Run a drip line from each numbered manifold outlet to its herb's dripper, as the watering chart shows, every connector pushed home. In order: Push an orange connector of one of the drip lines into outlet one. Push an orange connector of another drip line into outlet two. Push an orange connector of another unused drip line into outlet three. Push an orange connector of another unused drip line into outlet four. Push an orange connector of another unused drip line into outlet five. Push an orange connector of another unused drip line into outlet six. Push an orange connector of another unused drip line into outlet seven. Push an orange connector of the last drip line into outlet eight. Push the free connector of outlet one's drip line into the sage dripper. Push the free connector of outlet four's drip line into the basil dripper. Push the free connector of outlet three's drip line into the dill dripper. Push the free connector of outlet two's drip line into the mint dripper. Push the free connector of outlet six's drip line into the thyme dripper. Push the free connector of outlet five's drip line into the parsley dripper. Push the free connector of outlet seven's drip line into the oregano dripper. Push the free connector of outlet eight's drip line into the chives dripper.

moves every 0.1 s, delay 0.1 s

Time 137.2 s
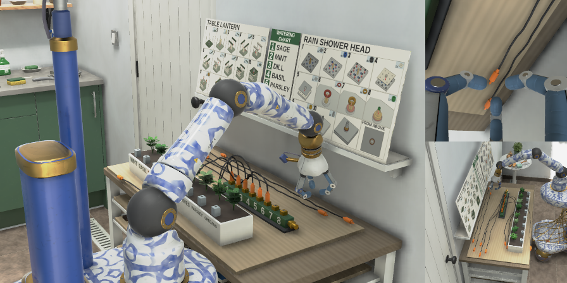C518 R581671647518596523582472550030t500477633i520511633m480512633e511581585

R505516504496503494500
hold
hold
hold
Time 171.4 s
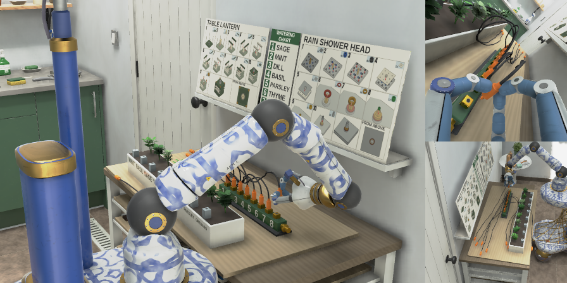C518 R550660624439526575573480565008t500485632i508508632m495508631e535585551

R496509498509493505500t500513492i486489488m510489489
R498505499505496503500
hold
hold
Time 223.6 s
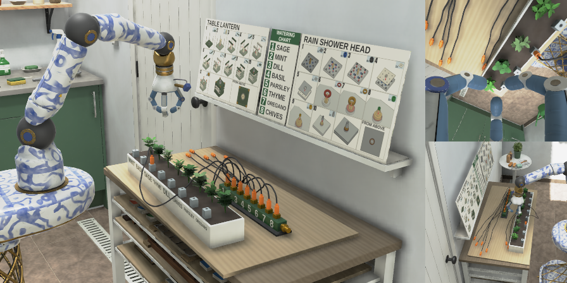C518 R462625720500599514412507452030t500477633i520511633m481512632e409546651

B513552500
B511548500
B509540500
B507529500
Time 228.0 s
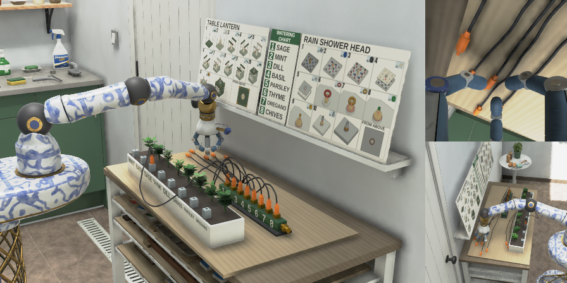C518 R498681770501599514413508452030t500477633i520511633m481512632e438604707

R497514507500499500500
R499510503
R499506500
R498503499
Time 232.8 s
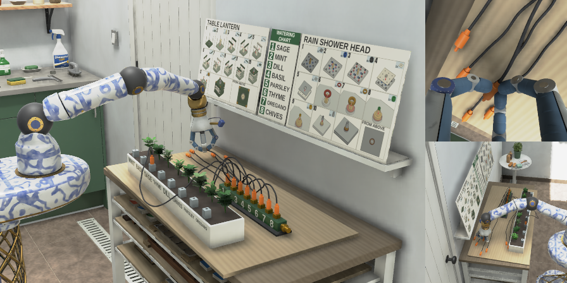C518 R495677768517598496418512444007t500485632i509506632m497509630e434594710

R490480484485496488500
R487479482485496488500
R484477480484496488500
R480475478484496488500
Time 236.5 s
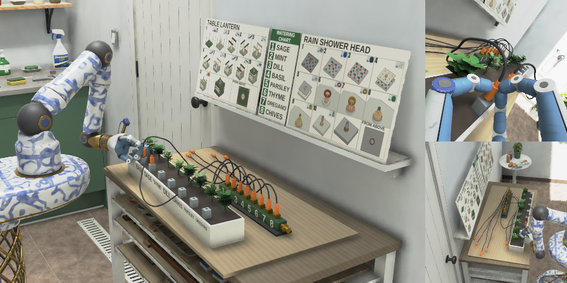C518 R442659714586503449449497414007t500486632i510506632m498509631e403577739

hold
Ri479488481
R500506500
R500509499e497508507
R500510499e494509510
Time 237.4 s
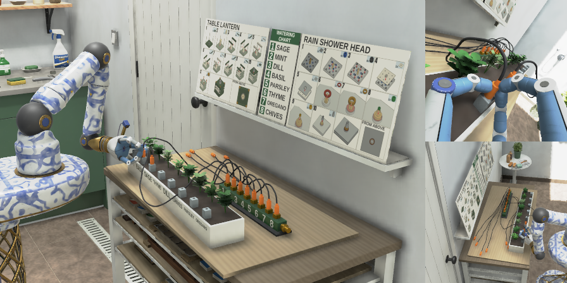C518 R442660714586502449449498414008t500486632i511506633m500509631e400579741

hold
R501504499
R501501499
R501499499
R501498499
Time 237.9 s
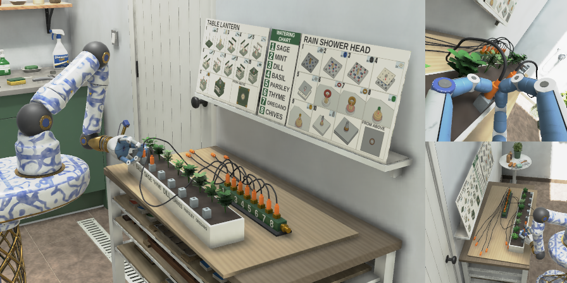C518 R442660714586503449449498414008t500486633i511506632m499509631e400578741

R501498499
hold
hold
Rt500516489i482489483m513488484
R501500499t500507495i492495492m502495493
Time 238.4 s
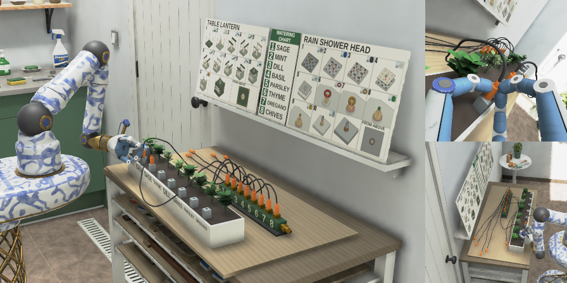C518 R442660714586503449449497414007t500486632i509506632m498509631e399577741

Rt500495499i505502499m489503500
Rt500491501i510505501m484506502
Rt500491501i512505501m483506503
R500500500t500494501m489501502
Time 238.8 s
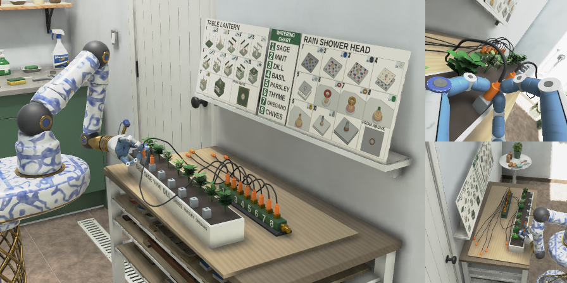C518 R442660714586503449449497414021t500480632i515509632m487512632e400578741

R499498501t500499500i503502500m496499500
R497495502m498497500
R493493504i499500500m499497500
R490490506
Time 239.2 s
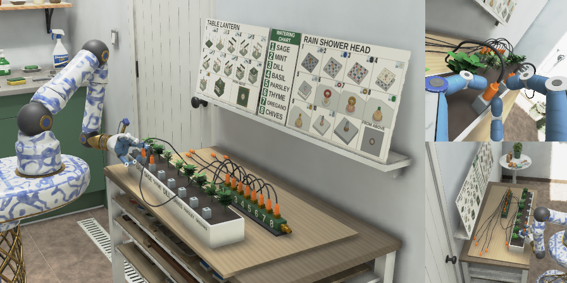C518 R441659714586503449449497414031t500477633i520512632m480512633e399577740

R490482509500504502500m501500500
R493473512501509504500
R499466518503513506500
R505463523504515507500
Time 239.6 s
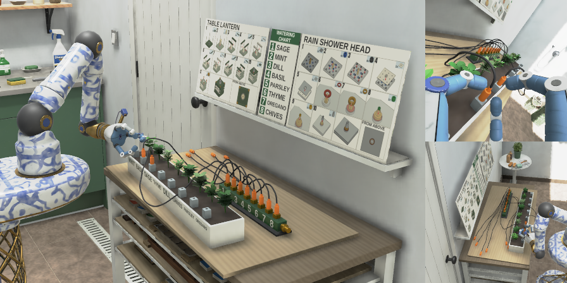C518 R437650719581507442442496418030t500477633i520512632m480512632e395568736

R513467525505516508500
R519475526506516509500
R526484526507515509500
R529491525508514508500
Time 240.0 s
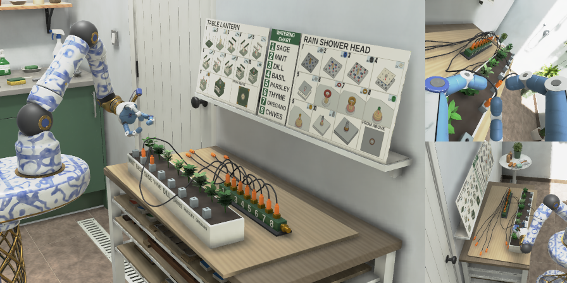C518 R443638729564523426425493434030t500477633i520512632m480512632e393559727

R530499522510513508500e521513500
R529505519511512509500
R528511516512512509500
R526516514513511509500
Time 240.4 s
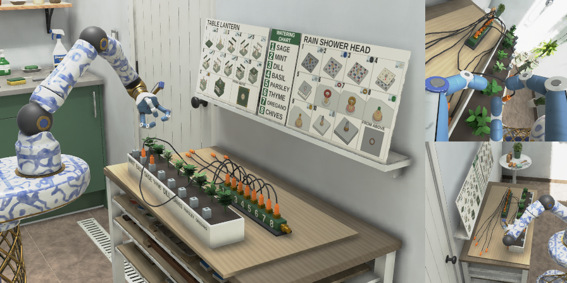C518 R455638738544541420415491449030t500477633i520512632m480512632e401563726

R523520511513509509500
R520522507514508509500
R517525505514507510500
R514526502515507510500
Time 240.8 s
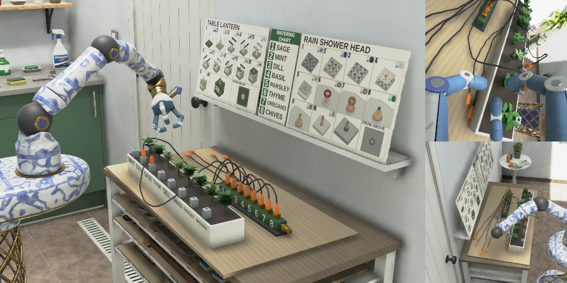C518 R463646742525561425409488459030t500477633i520512632m480512632e410571726

R511527501515506510500
R508526499516505511500
R506525498516504512500
R504523497515504511500
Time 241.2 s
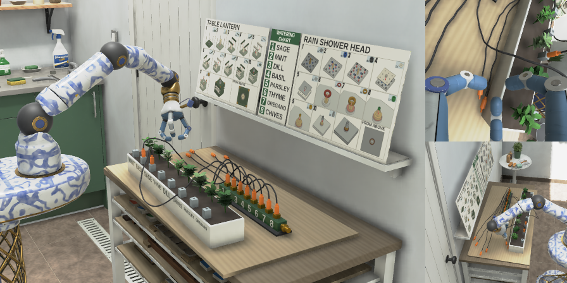C518 R467658743508579439409481464030t500477633i520512632m480512632e419576721

R503523496515504512500
R502522495515503512500
R501520494516502513500
R499519494515501513500
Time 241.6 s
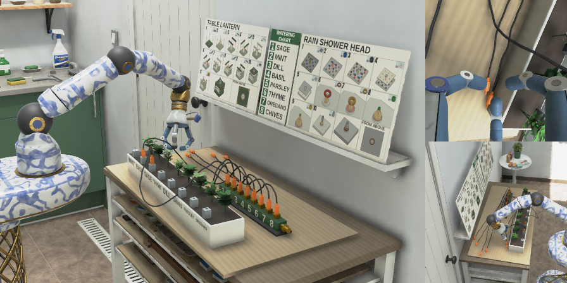C518 R468668742491590457411473463030t500477633i520512632m480512632e426578713

R499517495515501513500e519513471
R500515496514500513500e520518469
R500512495512500512500e518519472
R499509496509500509500e514517477
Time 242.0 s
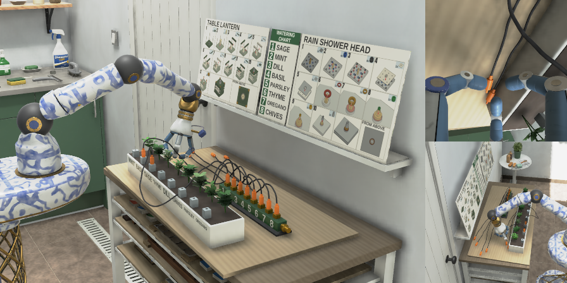C518 R467675741473593476417465457030t500477633i520512632m480512632e433584701

R499505498505500505500
hold
R500500500501500500500
hold
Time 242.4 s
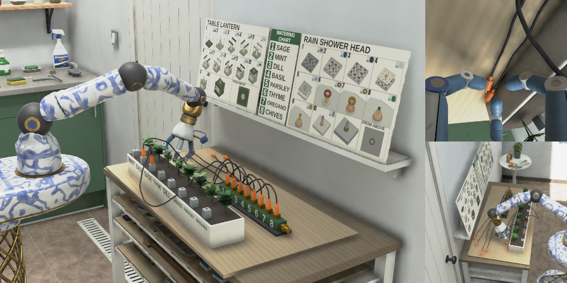C518 R467677740467593482419462455030t500477633i520512632m480512632e437589695

hold
Rt500508502i493496502m506496502
Rt500508506
R500499500t500515498i494496502m506496502
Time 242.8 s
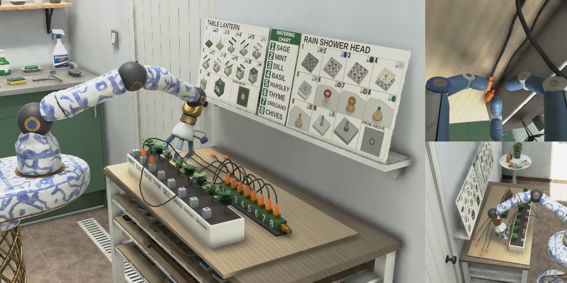C518 R467677740467593482419463454023t500481634i517510634m483510634e437588695

Rt500520490i499499503m502499503
Rt500519489i501500504m500500504
R500500500t500518487i502501504m498501504
Rt500516485i503502504m497502504
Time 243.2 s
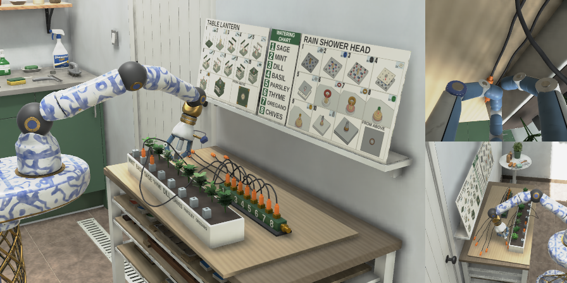C518 R467677740468593482419463454009t500504626i515508638m485508638e437588695

Rt500515484i503502504m496502504
Rt500513486i504502504m496502504
Rt500511487i504502504m496502504
Ri504502504m496502504
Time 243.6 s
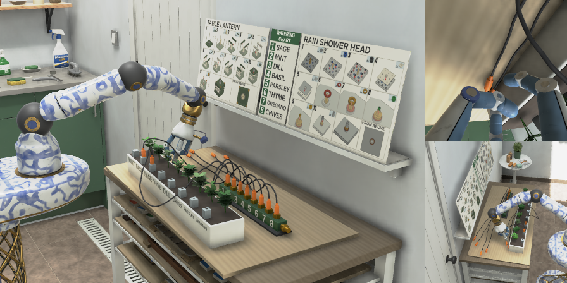C518 R467677740468593482419463454028t500523607i519511643m481511643e437588695

Rt500504496i503502503m497502503
R500501498
R502511490t500501501
R505520482
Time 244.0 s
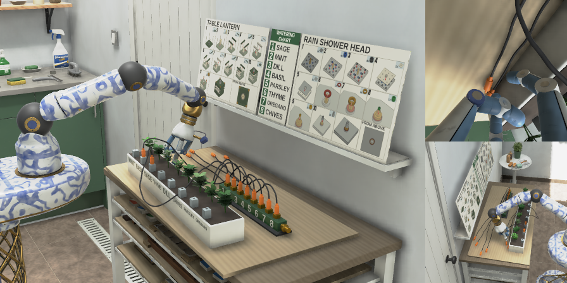C518 R467678739468593482419463454038t500528601i523513646m477513646e437588695

R504520484500497501500t500500501
R502515492500494500500
R501510498
R502506500
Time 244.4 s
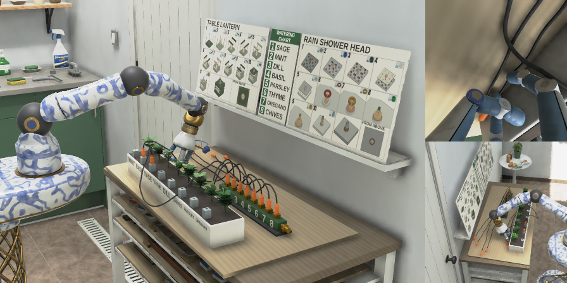C518 R469685734468593480422463450038t500528602i523513646m477513647e439591692

R507503502500503499500
R513501506501505498500i501499500
R519501511502504497500i502496500m500497499
R522501514502502496500i503494500m500495499
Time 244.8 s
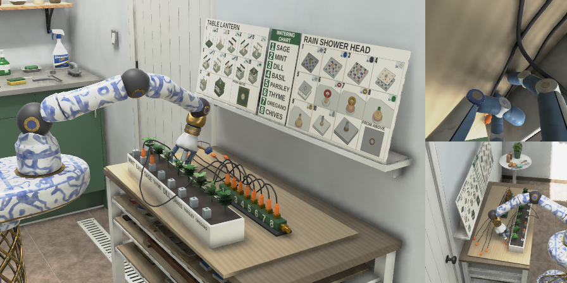C518 R472686736469593482419464453039t500528602i522515647m477515647e439594694

R523501516502500495500i503492500m500493499
R522500515502500496500i502490500
R513495509501500499500i500490499m499496500
R500490501500500503500i498491499m500501501
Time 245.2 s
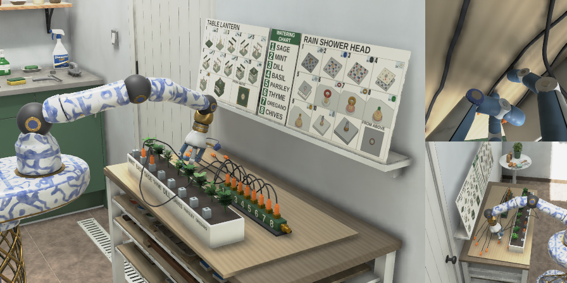C518 R481686741473595485417469454038t500528602i525511647m477509646e440600700

R486488490499501509500i496499499m500504501
R476490482499503514500i498506500
R473495481500504516500i499507500e506504479
R476499483500503515500i501505500m500501500e506510479
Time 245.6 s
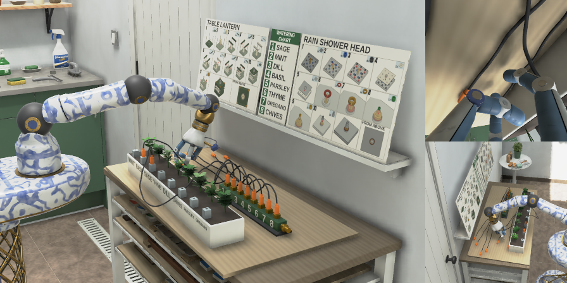C518 R474682737459590485421457456036t500528602i522509646m477512647e440600698

R482502487500502511500m500501500
R488503492499502507500
R494502497499501504500
hold
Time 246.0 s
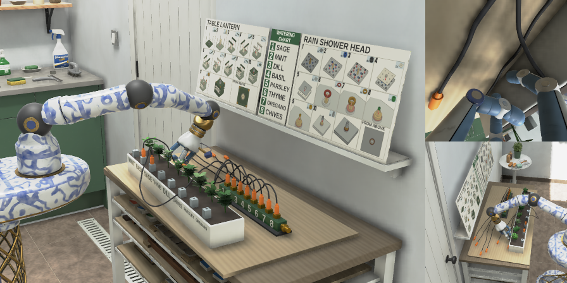C518 R467682732447584486426446459038t500528602i523512646m477513647e442602691

hold
hold
R497503498
R495508497
R496509497
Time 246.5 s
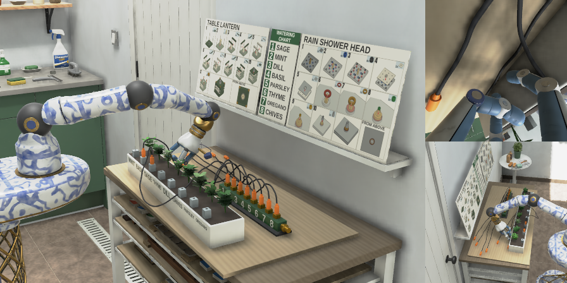C518 R466683732446583485427446459038t500528602i523512646m477513647e442603691

R499507499
R502505502
R504503504i500501501
R506501507502500498500
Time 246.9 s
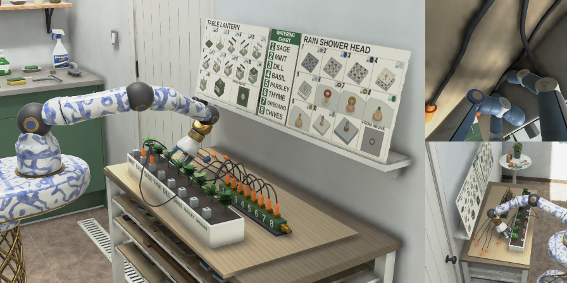C518 R466686732446583485427446459038t500528602i523513646m477513647e442604691

R507499510503500495500
R509499515505501492500i498496499
R509499520506501490500i497493498
R509498522506500489500i496490497
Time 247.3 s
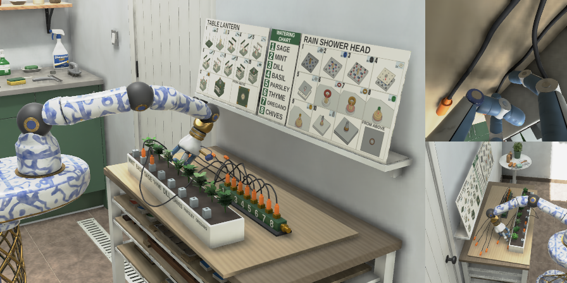C518 R469686736452587489424452457040t500528602i524516647m477513647e442604692

R508497522506499490500i495487496
R502493514505499491500i495488497
R496487506503500491500i497494499
R491481504504500489500i501504501
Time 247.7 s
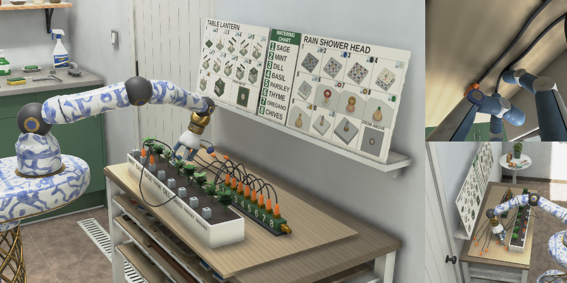C518 R472685744464593495418466453035t500528602i520505644m477513647e441599692

R488480507504500489500i503508502
R491486505503500493500i503508502
R496495502
Ri502503501
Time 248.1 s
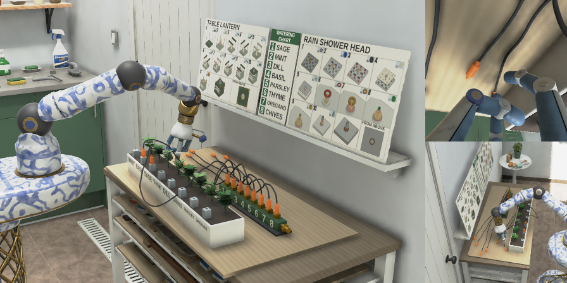C518 R469678747478598499414480452036t500528602i521511646m477513647e437586687

hold
Rt500490511i498499491m503499491
R498501501502498498500t500463527i497499487m503498487
R496502503503497496500t500456526i498499488m502499488
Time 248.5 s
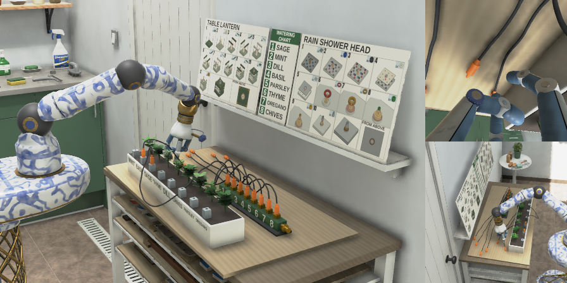C518 R468678747478598500414481452035t500526605i522512644m478512645e437585687

R495502503503497495500t500467516
R495502503504497495500t500480507
R494502503504497495500t500491503
R495502503504497495500t500495502
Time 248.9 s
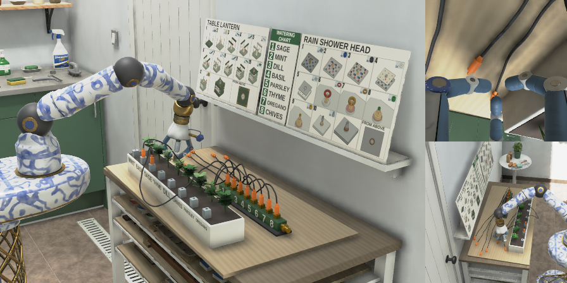C518 R467679748484599504416489448026t500482632i519511632m481511633e435582684

hold
R499501501t500500499
hold
hold
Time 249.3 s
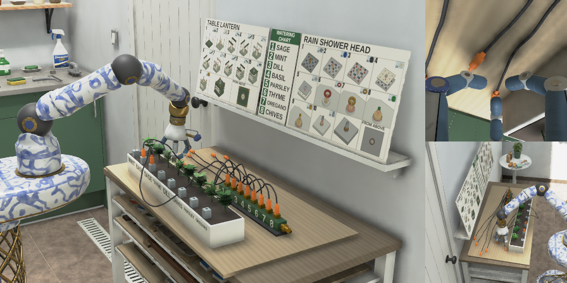C518 R466680749489599507417494445029t500477633i520511632m481511633e435580683

Rt500508502i493496502m507496502
Rt500509505
Rt500515498i494496502m506497502
Rt500520489i499499503m501499503
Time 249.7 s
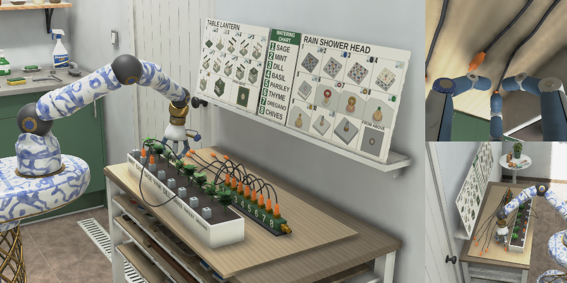C518 R466680749489599507417494445016t500485636i514508634m486508635e435581683

Rt500519489i501501504m498501504
Rt500518487i503501504m497501504
Rt500516485i503502504m497502504
Rt500515484i503502504m497502504
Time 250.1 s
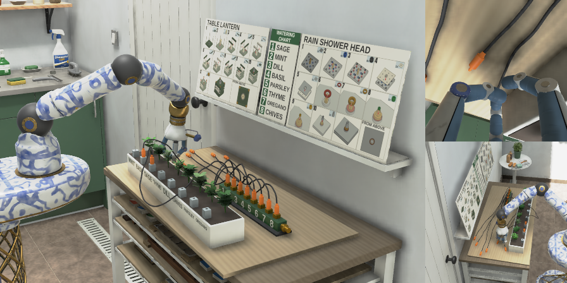C518 R466680749489599507417494445014t500510621i516509639m484509639e435581683

Rt500513486i503502504m497502504
Rt500511488i504502504m496502504
Ri504502504m496502504
Ri503502503m497502503
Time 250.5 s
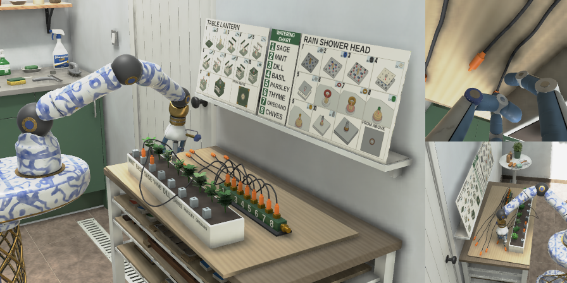C518 R466680749489599507417494445033t500526603i520512644m479512644e435581683

R499500500499500500500t500501499
R496501501495497502500t500500501
R493502502490493503500t500500501
R492503503487491504500
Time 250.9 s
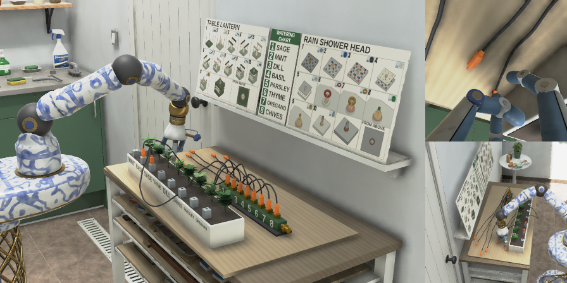C518 R465680749487599502418490443038t500528602i523513647m477513647e435581685

R492504503486492505500
R493507500488494507500
R494510497490496509500
R497511496494498507500
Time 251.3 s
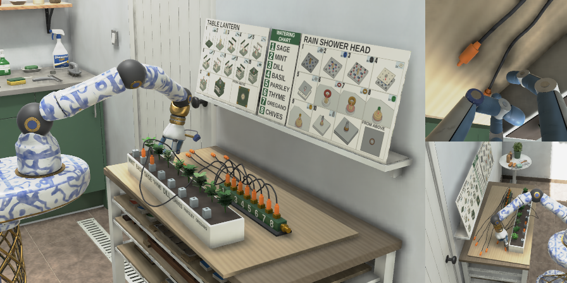C518 R461682749479596483426472438038t500528602i523513647m477513647e436587696

R500510498497500504500
R501507499
R501505500
R506502503501505498500
